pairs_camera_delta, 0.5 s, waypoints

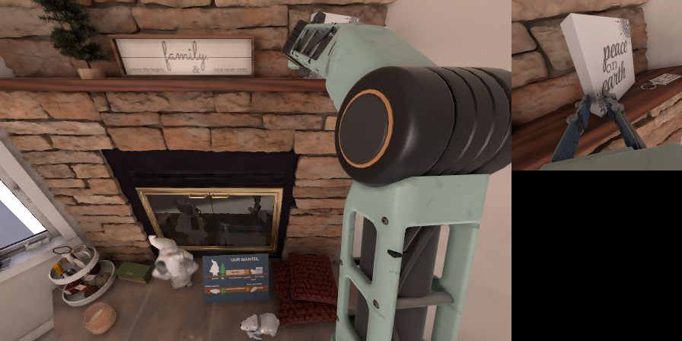R 204 -390 627, 36 -37 85, 93 18 -32, 30. Base. Head 0 31. Camera 1292, 0 -86 -51

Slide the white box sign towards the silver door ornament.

position x=-1 y=-25 z=+43 rotation rx=+0.2 ry=+0.8 rz=+0.0 grip=-1 | base forward=+0 left=+0 turn_left=+0.0
